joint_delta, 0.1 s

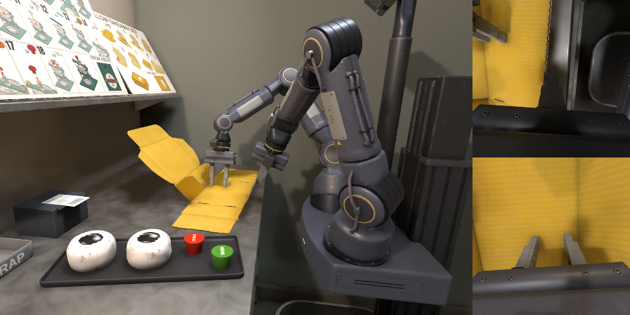R joints 10 32 19 98 -19 52 -70, 478 -150 17, 2 26 -97, 100 -5 1, 40. L joints -37 27 20 119 -47 42 -6, 322 -72 65, 32 -19 -93, -94 6 -33, 0. Torso joints 354. Base. Camera 290 839 365, 12 -96 -24, -99 -13 3

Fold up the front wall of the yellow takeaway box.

R500504497508497490503501 L595507526459562473376501 B500500500
